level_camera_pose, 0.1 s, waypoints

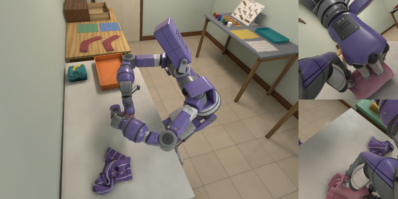R -82 931 784, -10 93 37, 26 38 -89, 3, tips 15 32 125, 21 49 125, 6 49 126, -13 48 122. L -166 930 771, -11 93 36, 26 38 -89, 4, tips 18 -33 124, 22 -52 126, 9 -52 127, -13 -47 122. Base. Camera 1034, 4 71 70, 100 -5 0
R480733446490593537526538411003t500500500i500500500m500500500r500500500 L458732443489593536526538411004t500500500i500500500m500500500r500500500 B500500500

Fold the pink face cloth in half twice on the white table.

R480734444490593535526537411000t505539482i498479489m500489493 L459734440490593535526537411000t502466484i496524488m496513493r500499500
